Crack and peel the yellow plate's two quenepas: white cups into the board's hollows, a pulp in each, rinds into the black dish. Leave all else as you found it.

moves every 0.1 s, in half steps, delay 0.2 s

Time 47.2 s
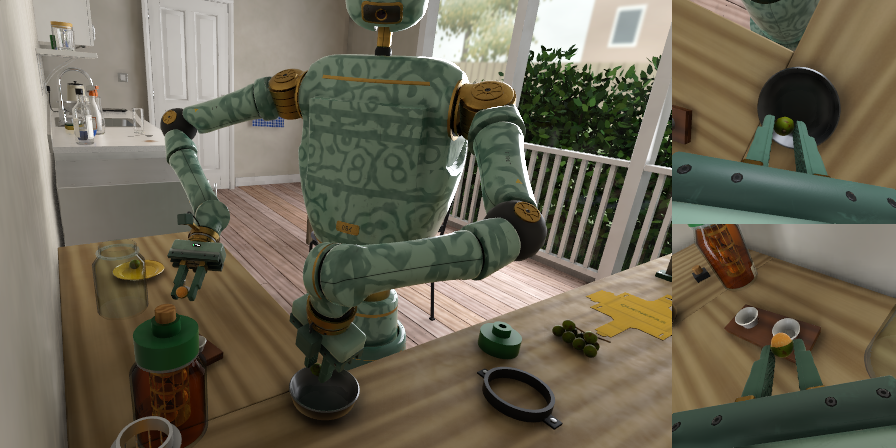C518 R427610444494553415400500507024e398534535 L500609392491594533570529435024e571548403

hold
L500510500
L499520499
L499532499
L499538499
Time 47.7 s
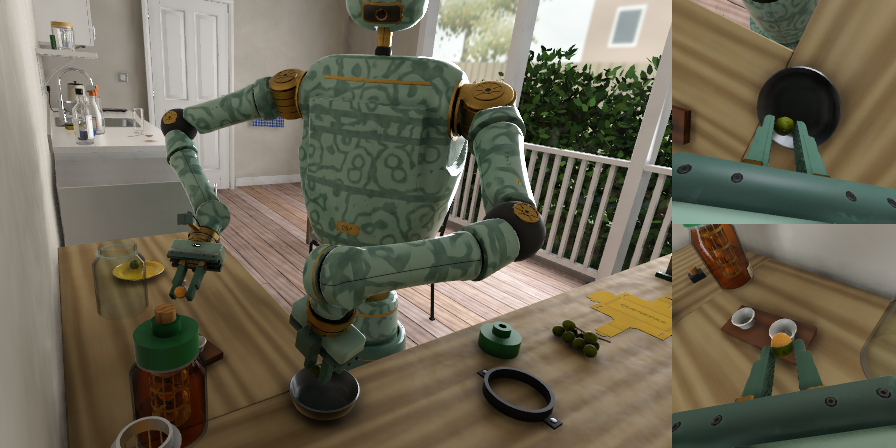C518 R427610443493553415400500508024e398534535 L500611392491594533570530435024e570548403

L500536500
L500528500
hold
L500504500
hold
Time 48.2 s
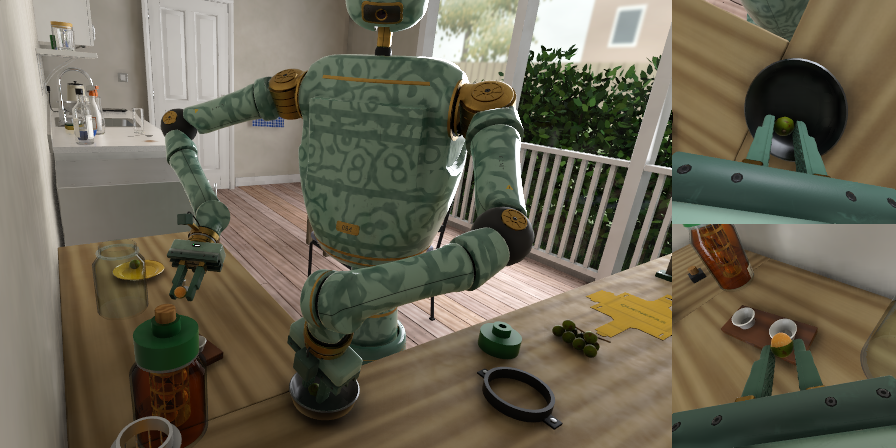C518 R427610443493553415400500508024e398534535 L500619392491594533570530435024e568551405

hold
L501498501500500500511
hold
hold
L500500500
L500498500
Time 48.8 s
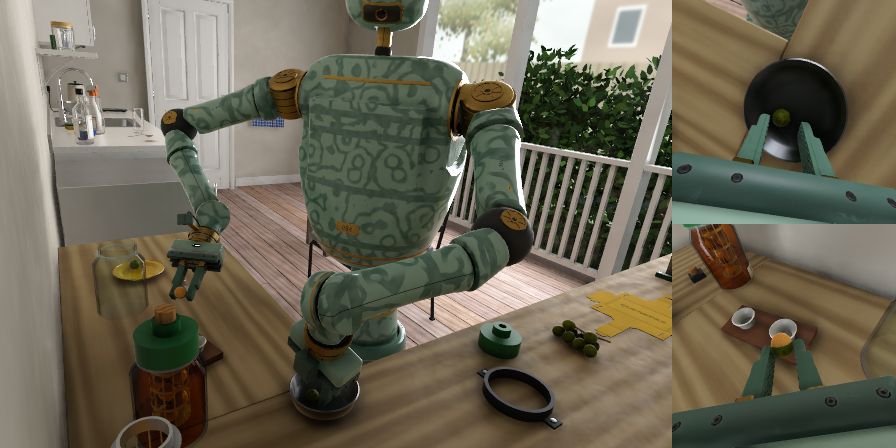C518 R427610443493553415400500508024e398534535 L500618392491594533570530435035e568551405

L499488501
R500500500501502499500 L501476501
R502504490507514496500 L508460500
R504506479513528496500 L521448499
R505510470518542496500 L548446498
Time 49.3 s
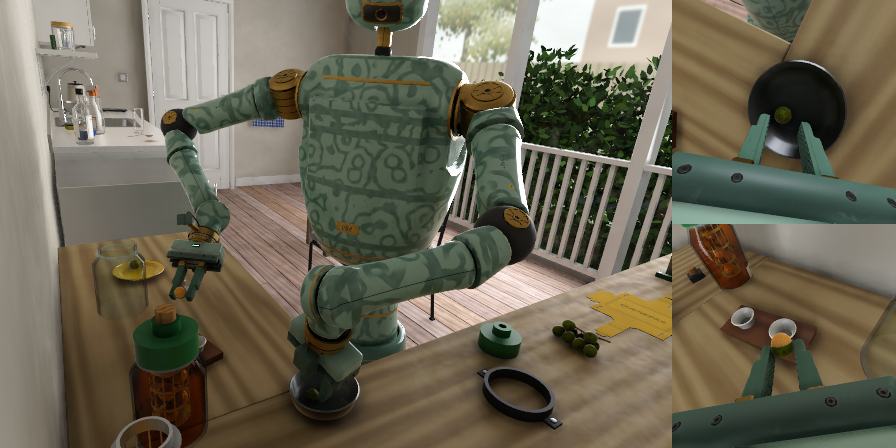C518 R427610443491555417401501512024e398535534 L500614392491594533570529435035e570549404

R505514470524548496500e515528421 L576452495
R506512475526544495500 L596460495
R507508482524534493500 L605464495
R503506492524520490500 L608464495
R503506500526508489500 L608466495e596472515
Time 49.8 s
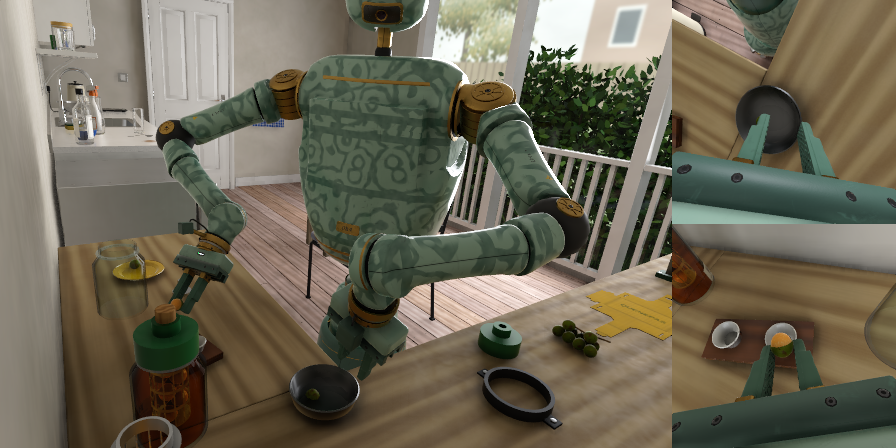C518 R429613436468570436411501546024e401540517 L520602391491594532570529435035e591543402

R503504506527502485500 L605466495e590472521
R503504506527500485500 L598470497
R500502503530500482500 L574478498
R500500500533500482500 L548486498
R499496499534500481500 L521492499
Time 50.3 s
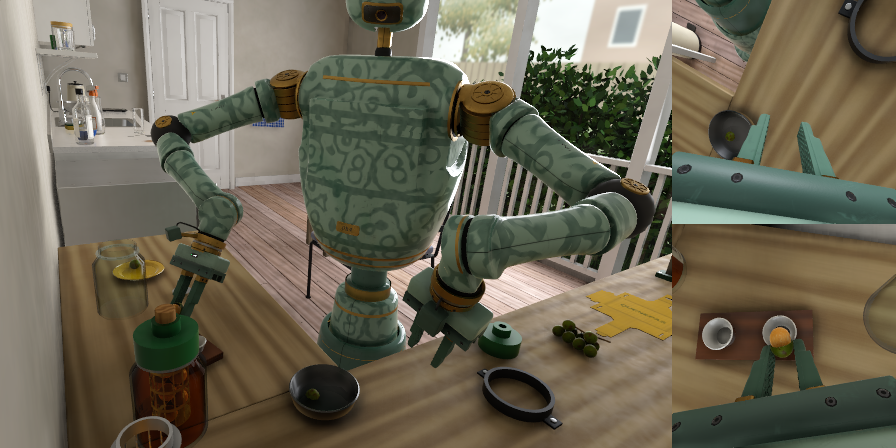C518 R429614436476587457413500549024e401535510 L544594390491594532570529435035e613536406

R499496501537500481500
R499496501536502479500
R501494501536502479500 L501500501
R501494501533500482500
R501494501527500485500
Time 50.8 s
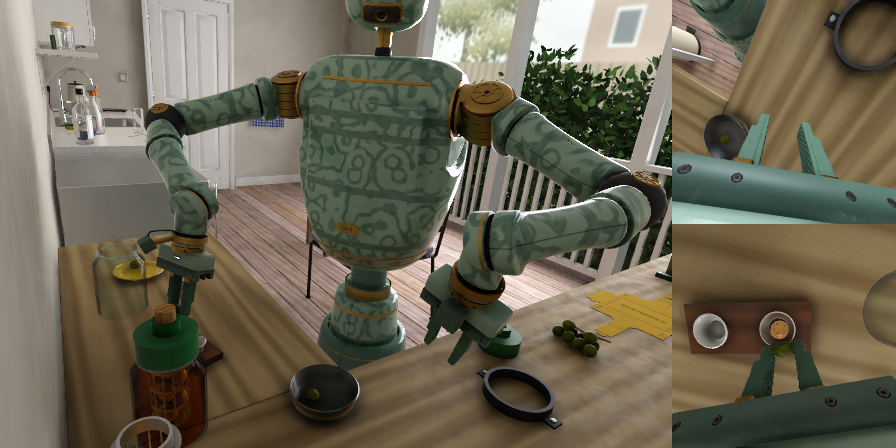C518 R429614436492599486413500549024e402528501 L547593390491594533570529435035e615534407

hold
hold
R501498501500500500500
hold
hold
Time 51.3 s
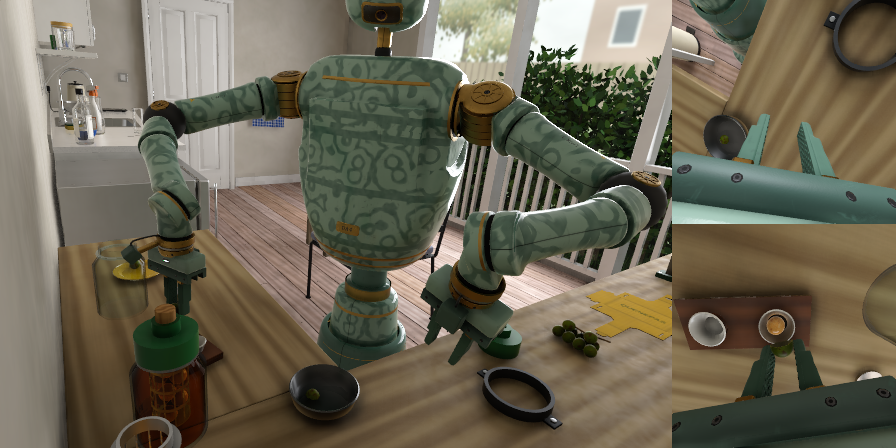C518 R429613436499600498413500549024e403527498 L547593390491594533570529435035e615534407

R500490500
R504480499
R521472490499500499500
R543472478494500497500
R568480464492500497500
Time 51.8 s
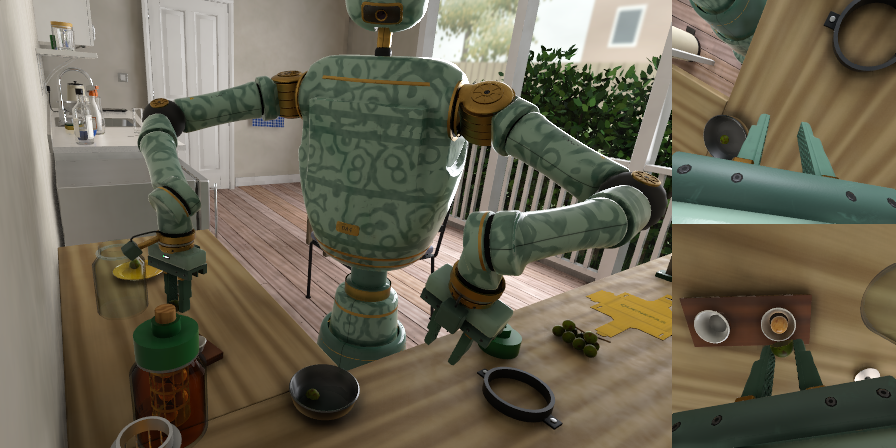C518 R431609435499600498413501549024e403526497 L547593390491594533570529435035e615534407

R587492454489500497500
R598498449486500497500e537508444
R602500447484500496500
R602500447486500497500
R602502447486500497500
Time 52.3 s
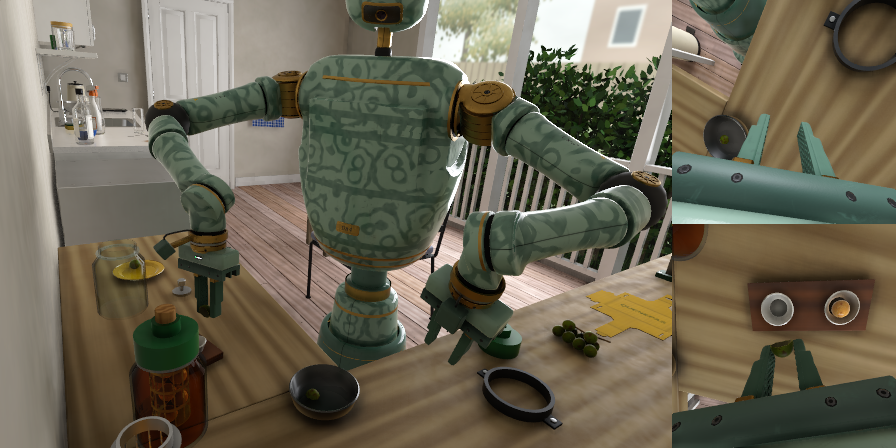C518 R453607423502599488413508549024e411527485 L547593390491594533570529435035e615534407

R601502446484500496500
R601500446484500496500
R601500446484500496500
R602500447483500497500
R602500447483500497500
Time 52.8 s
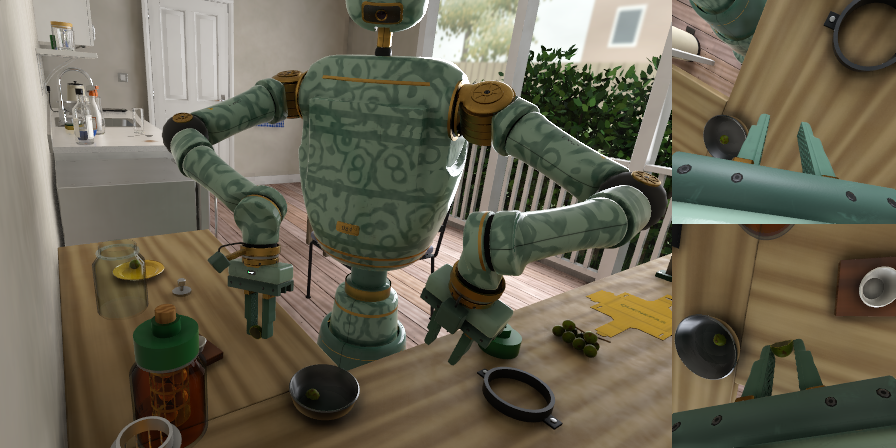C518 R480607409506597476414517547024e427532471 L547593390491594533570529435035e615534407

R600502447486500497500
R587508454487498496500
R570518463489498497500
R543532478
R518542490
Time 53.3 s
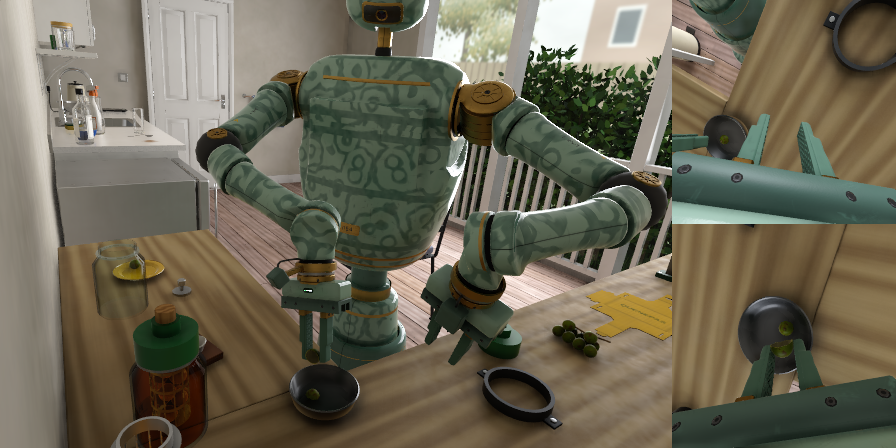C518 R504609397509593465414525544024e447538463 L547593390491594533570529435035e615534407

R504538496497500500500
R499528499
R499514501
hold
hold
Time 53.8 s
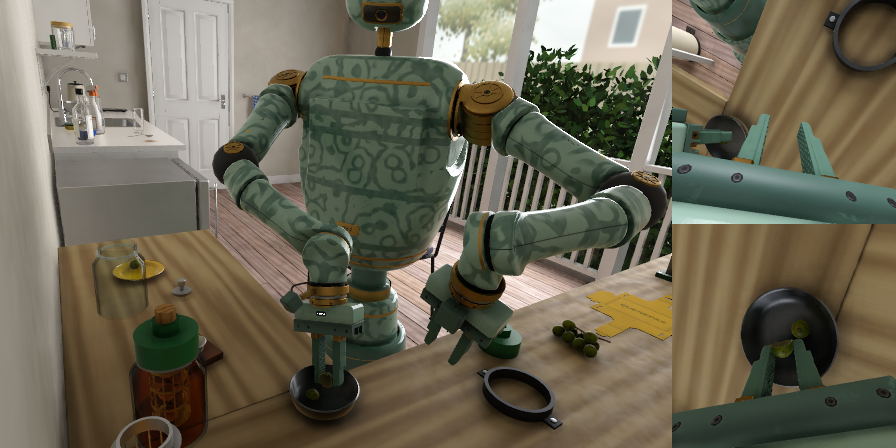C518 R506618396509593463414525544024e452543463 L547593390491594533570529435035e615534407

hold
hold
R499498501
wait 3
R499500501500500500511
hold
R501498501
R501498501
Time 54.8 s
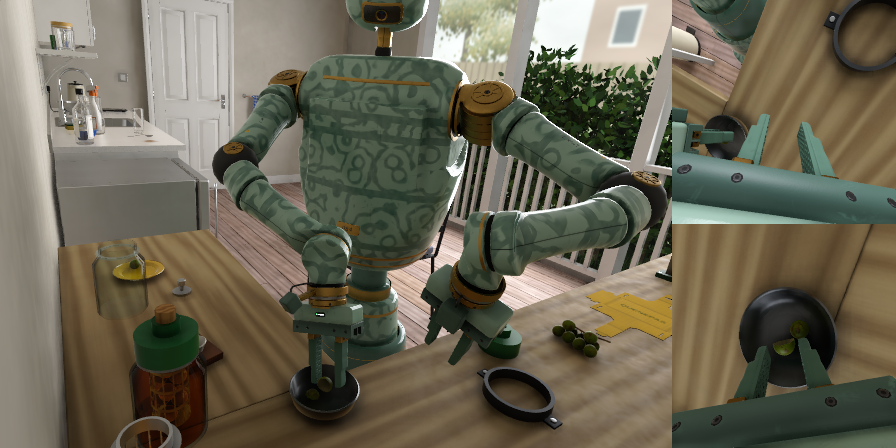C518 R506618396509593463414525544035e451543463 L547593390491594533570529435035e615534407

R500494500
R499484501
R496470504500502500500
R490456510501506499500e475470494
R474454522503514494500
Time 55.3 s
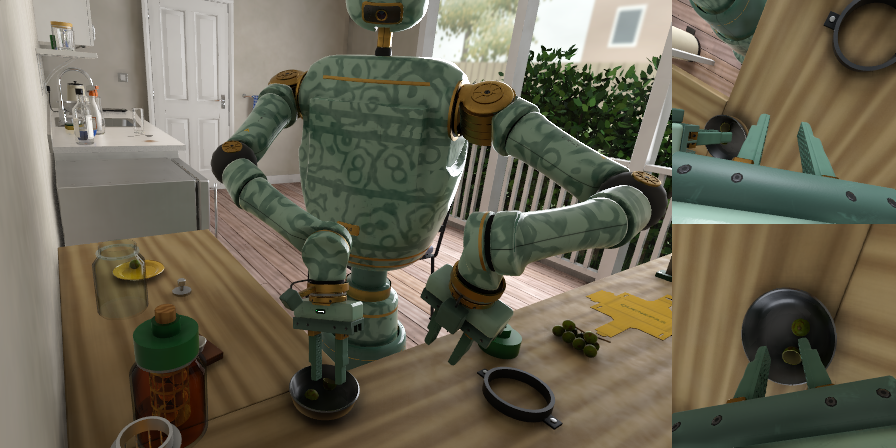C518 R506614396508593463414525544035e450541463 L547593390491594533570529435035e615534407

R454464542506524492500
R433476560509534489500
R422484571510542487500
R416490574510544487500
R416492577510546487500
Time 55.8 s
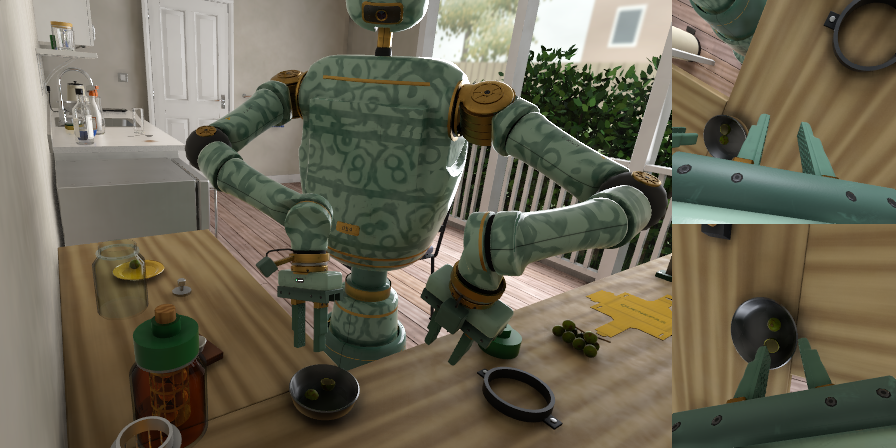C518 R493606407508594466429529565035e433535468 L547593390491594533570529435035e615534407

R416492577510546487500
R416492577510546487500
R416492577511546489500
R414492578510546490500
R413492577510546490500
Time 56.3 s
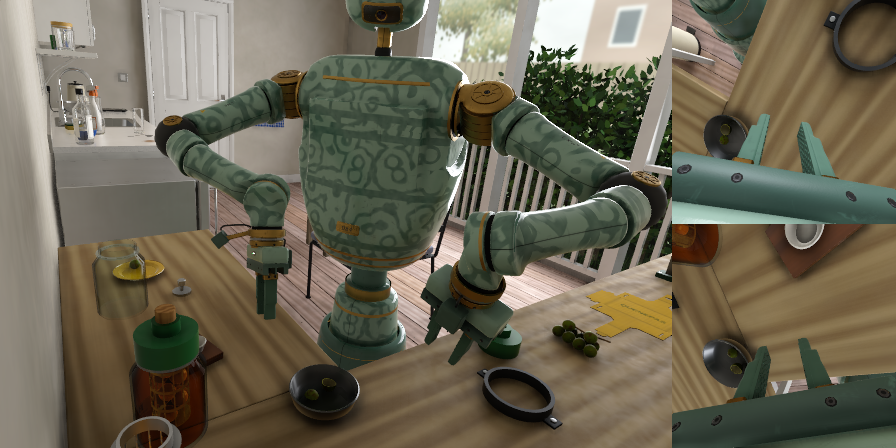C518 R471604427506596471464529589035e412533486 L547593390491594533570529435035e615534407

R414492576510548490500
R416492577509548492500
R416492577509546492500
R416492577509546492500
R416492577509548492500
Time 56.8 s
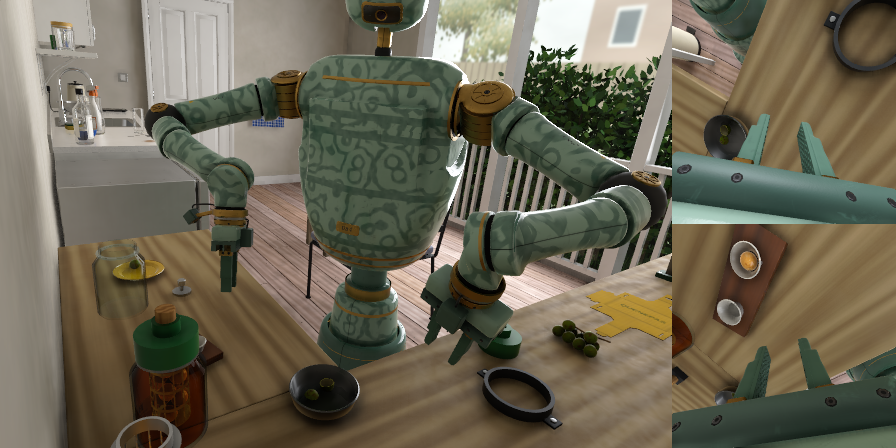C518 R448601446503597476506523597035e399528510 L547593390491594533570529435035e615534407

R416492577509548492500
R416490577507546493500
R416490574509546494500
R416492574507546496500
R414496573507548496500
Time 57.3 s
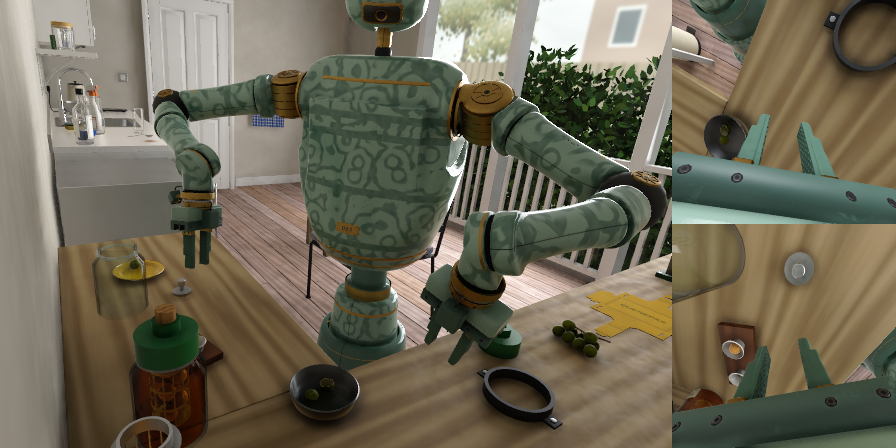C518 R426599466501598482547515587035e395521537 L547593390491594533570529435035e615534407

R414500573507548496500
R413508568507546496500
R412516564506546497500
R410526560506546497500
R410532557506548497500
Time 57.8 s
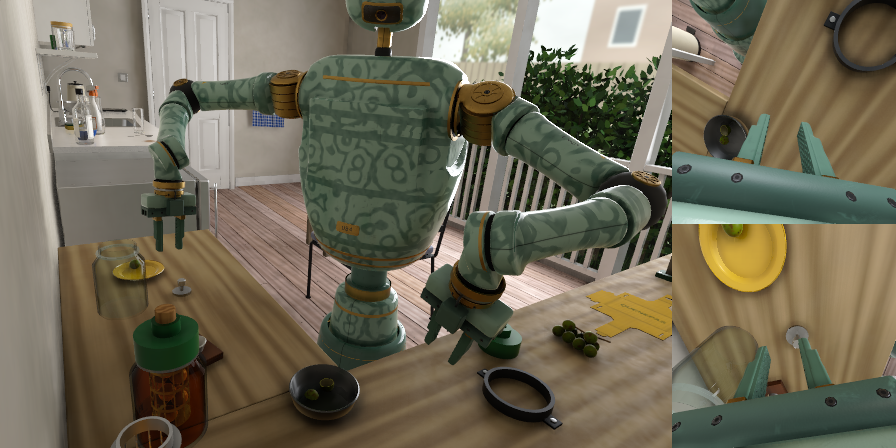C518 R403600484499599488580508560035e398515556 L547593390491594533570529435035e615534407

R413534554506546500500
R416532552506544500500
R429526545503536500500
R452518531503526500500
R473510518501514501500
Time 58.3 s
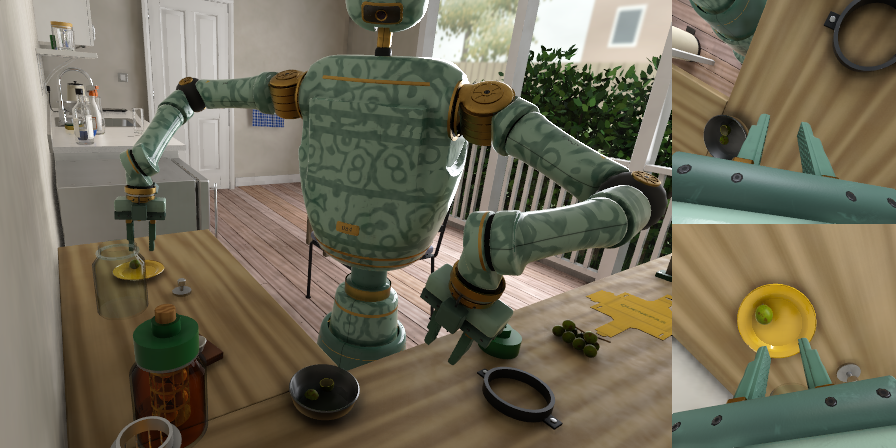C518 R381609497497600493597505525035e399515560 L547593390491594533570529435035e615534407

hold
hold
hold
R500500500
R500502500500500500497
R500512494
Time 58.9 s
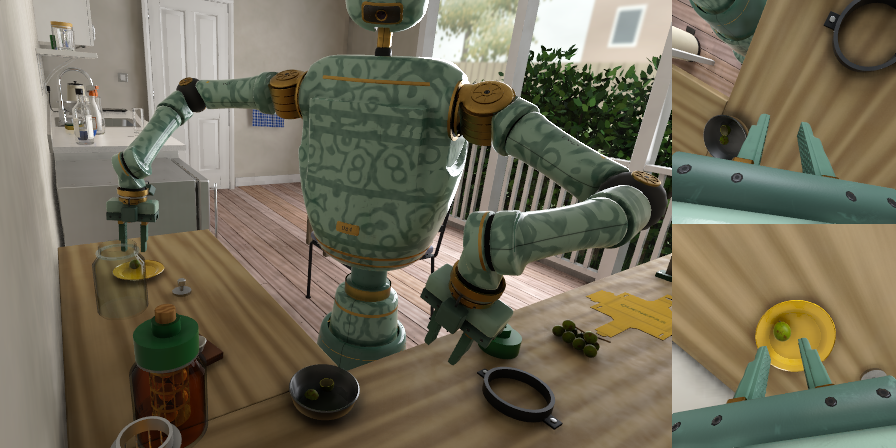C518 R377610499496600493598505519035e399515560 L547593390491594533570529435035e615534407

R500524492
R497536491
R497542494500502500500e490514470
R497540497
R497532497
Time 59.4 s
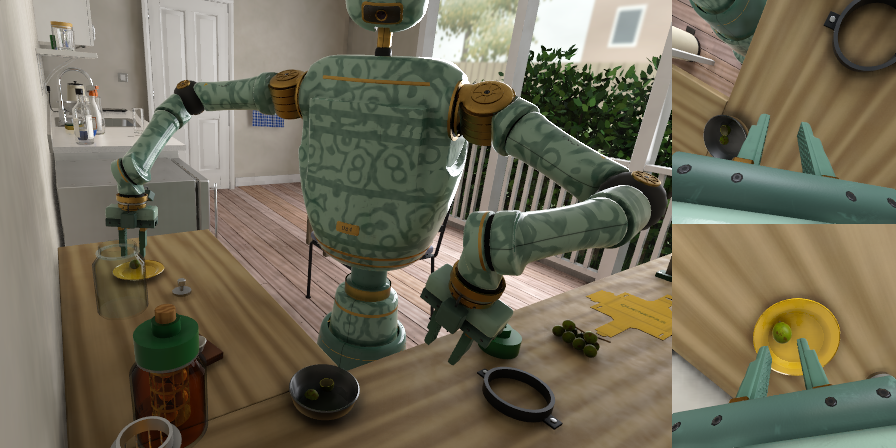C518 R377616498496600494598505518032e398518555 L547593390491594533570529435035e615534407

R501520501
hold
hold
R500498500
R500498500500500500497
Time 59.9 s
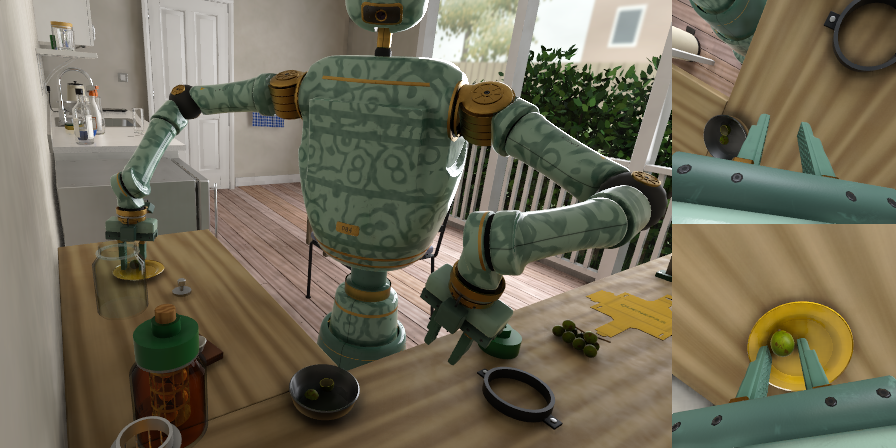C518 R377622497496600494598505518032e397519553 L547593390491594533570529435035e615534407

hold
hold
R500500500500500500497
hold
R500500500500500500497
